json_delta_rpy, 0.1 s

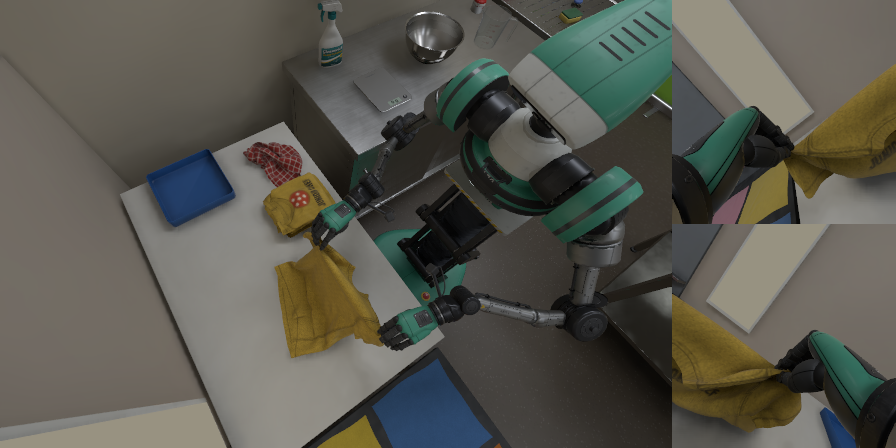R 553 -126 1034, 63 11 -77, 76 14 64, 0, tips 12 42 124, 21 51 126, 1 51 126, -13 47 122, -28 49 109. L 550 165 1033, 62 -10 -78, -77 13 -63, 0, tips 11 -43 124, 21 -48 125, 2 -50 126, -12 -47 122, -27 -49 110. Base. Camera 752 169 1916, -27 -34 -90, -84 55 5

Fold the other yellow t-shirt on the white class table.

{"right": {"position": {"x": -9.5, "y": 0.4, "z": -5.2}, "rotation": {"roll": 0.0, "pitch": -0.3, "yaw": 0.0}}, "left": {"position": {"x": -9.1, "y": -0.2, "z": -4.8}, "rotation": {"roll": -0.1, "pitch": -0.4, "yaw": 0.0}}}
